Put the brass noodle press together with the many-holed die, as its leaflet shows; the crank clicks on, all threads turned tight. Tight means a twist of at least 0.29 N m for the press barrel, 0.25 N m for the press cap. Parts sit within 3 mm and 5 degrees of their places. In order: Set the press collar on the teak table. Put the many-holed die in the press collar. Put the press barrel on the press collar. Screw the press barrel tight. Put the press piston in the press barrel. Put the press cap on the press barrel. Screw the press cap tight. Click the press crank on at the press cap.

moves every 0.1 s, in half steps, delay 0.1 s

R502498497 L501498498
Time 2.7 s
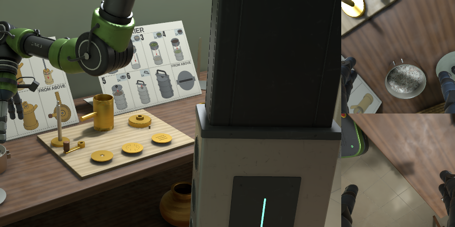C524 R596645638500600500496500600126t500425646i512574647m488574647e599559574 L397646553500600500504500400126t500575645i512426647m488426647e467581521

B502497505
B506489516
B512478533
B518468548
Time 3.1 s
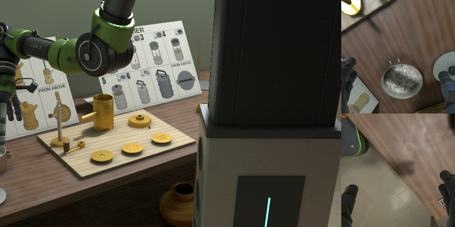C524 R593645640501600500493500600126t500425646i512574647m488574647e599559577 L397646550501600500507500400126t500575645i512426647m488426647e468581520

B523461560
B526456567
B528453571
L500500497 B527454570
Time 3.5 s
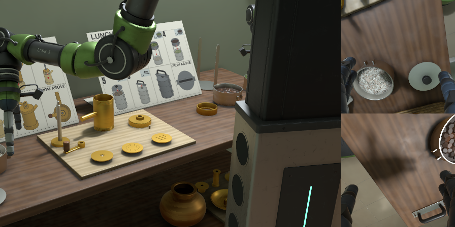C524 R582645658500600500475500597126t500425646i512574647m488574647e598558594 L405646534500600500525500403126t500575645i512426647m488426647e478581517

B525458565
B521464556
B516472543
B510483527
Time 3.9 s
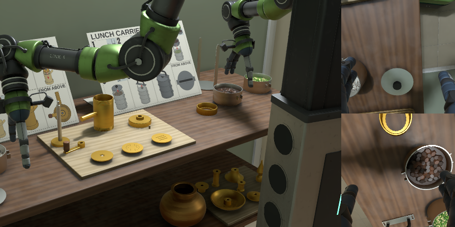C524 R566646674500600500457500590126t500425646i512574647m488574647e593559616 L416646518500600500543500410126t500575645i512426647m488426647e492581515

B504493511
hold
hold
hold
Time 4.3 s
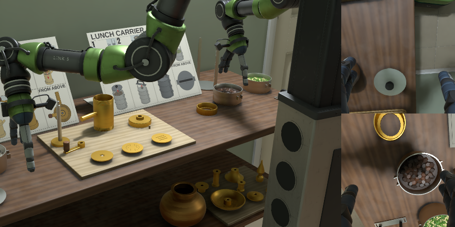C524 R563646675500600500455500589126t500425646i512574647m488574647e592559618 L417646516500600500545500411126t500575645i512426647m488426647e494581515

hold
hold
hold
hold
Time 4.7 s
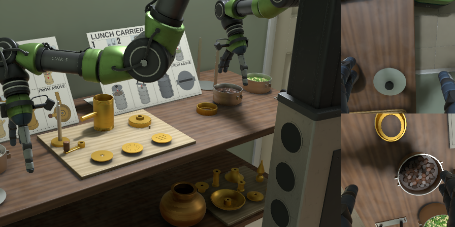C524 R563646675500600500455500589126t500425646i512574647m488574647e592559618 L417646516500600500545500411126t500575645i512426647m488426647e493581515

hold
hold
R495500506515516494500t500505500i500495500m500495500 L515500511500512500500
R489504518531532488500t500512500i500488500m500488500 L529500526500528500500
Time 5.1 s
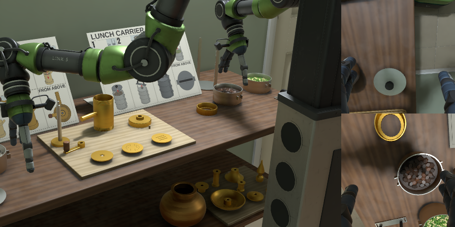C524 R563645675500600500455500590126t500425646i512573647m488573647e592559618 L417646516500600500545500411126t500575645i512426647m488426647e493581515

R483506525544550485500t500511500i500489500m500489500 L548502546500548500500
R482504523549558486500t500511499i500490499m500490499 L561502560500560500500
R482500516549564492500t500510499i500490499m500490499 L572504569500570500500
R483498510546568496500t500506501i500495501m500495501 L577504572500576500500
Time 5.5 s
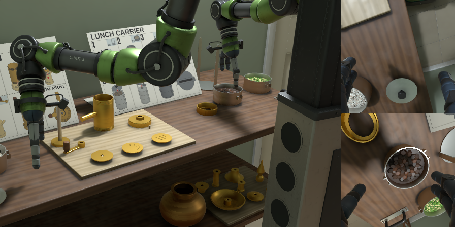C524 R560646680514596525485477596099t500442645i512557647m488557647e592565610 L426647526500600500514499401126t500575645i512426647m488426647e505584515

R484498502540570501500t500502500i500498500m500498500 L580504576500578500500
R484500495536572506500t500506500i500495500m500495500 L580504576502578499500
R483502487531574512500t500516500i500488500m500488500 L578504577503578500500
R483506483526576516500t500502500i500498500m500498500 L578504577503578500500
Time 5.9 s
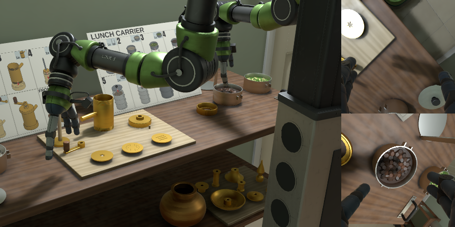C524 R557646680525590537520458589088t500447646i512552647m488552647e593569605 L437647537501600499474499404126t500575645i512426647m488426647e516586513

R484510477521576519500t500496500i500503500m500503500 L578504577503578500500
R483512473516576523500 L578504577502578499500
R482516469510576527500 L578506577502580499500
R479518468507574530500 L578506577502580499500
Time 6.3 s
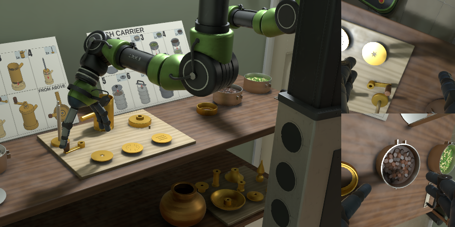C524 R554648677532588535560453565088t500447646i512552647m488552647e595573599 L450648550500600499433500425126t500575645i512426647m488426647e526586507

R476520468501574532500 L577506575502578499500
R476522468497572534500 L577504575502578499500
R475522469494572536500 L578504577503578500500
R474522472490570537500 L578504577503578500500
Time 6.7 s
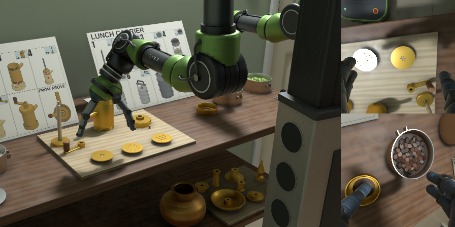C524 R550652671528593522589466531089t500447646i512553647m488553647e597576594 L463649563500600499407500463126t500575645i512426647m488426647e529586501

R471520474488570538500 L576506574502574499500
R471520477487568539500 L569504568502570499500
R474518482485564538500 L556504556503558498500
R479514488485556533500 L542502541503542498500
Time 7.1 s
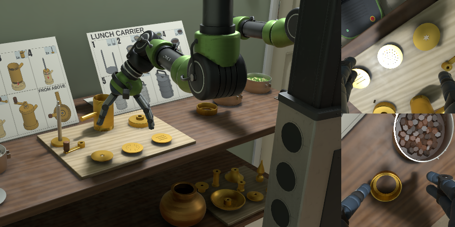C524 R545656667512599507599488494089t500447646i512553647m488553647e601578591 L475650576499600499400500506126t500575645i512426647m488426647e529585497

R487508492489536523500 L525502524502524499500
hold
L504500502502504499500
R500498497501502502500
